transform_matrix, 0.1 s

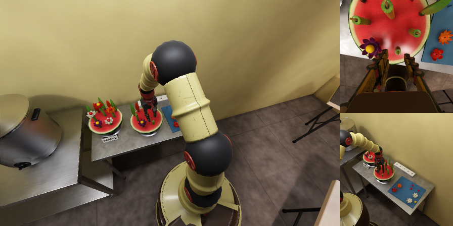R 552 -86 198, 1 0 -100, -10 -100 0, 37. Camera 36 147 982, 47 -36 -80, -60 -80 0
matrix: 0.995 -0.095 0.013 0.552 -0.095 -0.995 0.003 -0.086 0.012 -0.004 -1.000 0.198; gripper: 0.037

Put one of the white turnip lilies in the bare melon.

matrix: 0.976 -0.216 0.007 0.533 -0.216 -0.976 -0.005 -0.139 0.008 0.003 -1.000 0.191; gripper: 0.070
